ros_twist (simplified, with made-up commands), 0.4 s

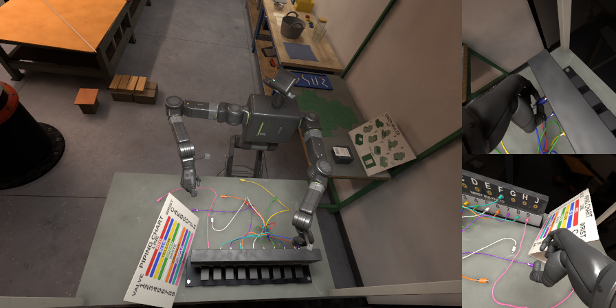R 405 -401 1053, 6 35 -93, 98 -18 0, 14, tips 18 27 106, 17 68 107, 7 43 74, -10 40 66, -21 40 59. L 659 104 996, 19 -24 -95, -5 -97 24, 2, tips 18 -34 107, 18 -56 109, 6 -45 63, -10 -43 56, -22 -42 51. Base. Camera 866 -398 2057, -56 14 -81, 3 99 15

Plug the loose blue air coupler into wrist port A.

right_twist: {linear: {x: -0.002, y: 0.000, z: 0.001}, angular: {x: 0.00, y: 0.00, z: 0.00}}
right_gripper: {position: 0.014}
right_thumb: {thumb_x: 0.000, thumb_y: 0.000, thumb_z: 0.000}
right_index: {index_x: 0.000, index_y: 0.000, index_z: 0.000}
right_middle: {middle_x: 0.000, middle_y: 0.000, middle_z: 0.000}
right_ring: {ring_x: 0.000, ring_y: 0.000, ring_z: 0.000}
right_little: {little_x: 0.000, little_y: 0.000, little_z: 0.000}
left_twist: {linear: {x: 0.022, y: 0.003, z: 0.008}, angular: {x: 0.00, y: 0.00, z: 0.00}}
left_gripper: {position: 0.000}
left_thumb: {thumb_x: 0.000, thumb_y: 0.000, thumb_z: 0.000}
left_index: {index_x: 0.000, index_y: 0.000, index_z: 0.000}
left_middle: {middle_x: 0.000, middle_y: 0.000, middle_z: 0.000}
left_ring: {ring_x: 0.000, ring_y: 0.000, ring_z: 0.000}
left_little: {little_x: 0.000, little_y: 0.000, little_z: 0.000}
cmd_vel: {linear: {x: 0.000, y: 0.000}, angular: {z: 0.000}}
